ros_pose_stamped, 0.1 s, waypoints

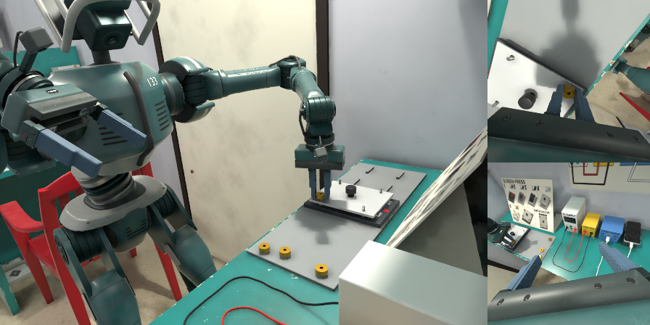R 395 -195 1112, 70 40 -59, 52 -85 4, 110. L 436 273 855, 0 0 -100, -95 -31 0, 21. Base. Camera 810 -392 1234, -64 68 -35, 75 65 -10
right_pose: {position: {x: 0.3949, y: -0.1947, z: 1.1116}, orientation: {x: -0.856, y: -0.251, z: -0.439, w: 0.107}}
right_gripper: {position: 0.1100}
left_pose: {position: {x: 0.4360, y: 0.2733, z: 0.8546}, orientation: {x: -0.810, y: 0.586, z: 0.002, w: 0.001}}
left_gripper: {position: 0.0214}
base: {forward: 0.0000, left: 0.0000, turn_left: 0.000}

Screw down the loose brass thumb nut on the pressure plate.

right_pose: {position: {x: 0.3951, y: -0.1948, z: 1.1116}, orientation: {x: -0.856, y: -0.251, z: -0.439, w: 0.107}}
left_pose: {position: {x: 0.4359, y: 0.2734, z: 0.8545}, orientation: {x: -0.639, y: 0.769, z: 0.000, w: -0.001}}
left_gripper: {position: 0.0137}
base: {forward: 0.0000, left: -0.0005, turn_left: 0.000}
